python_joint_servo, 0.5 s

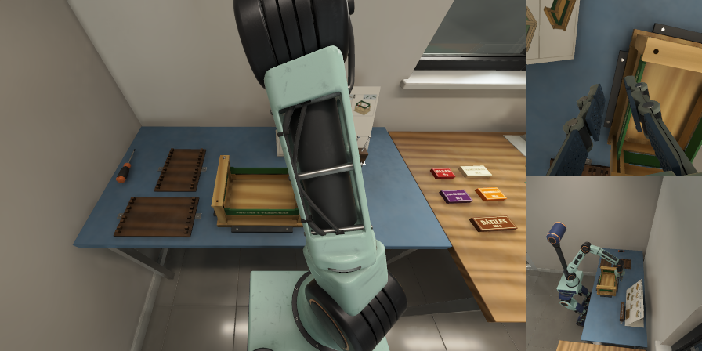R joints -35 33 -42 92 25 64 50, 544 48 214, 0 1 -100, -90 -45 0, 28. Torso joints 368. Base. Head 0 53. Camera -6 135 688, 61 0 -79, 0 -100 0
arm.servo_j([-0.609, 0.583, -0.731, 1.612, 0.429, 1.117, 0.875])
arm.gripper.move(0.028)
torso.move(0.368)
base.move(0.000, 0.000, 0.000)
head.move(0.001, 0.918)

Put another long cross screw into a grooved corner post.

arm.servo_j([-0.259, 0.609, -0.552, 1.501, 0.341, 1.132, 0.017])
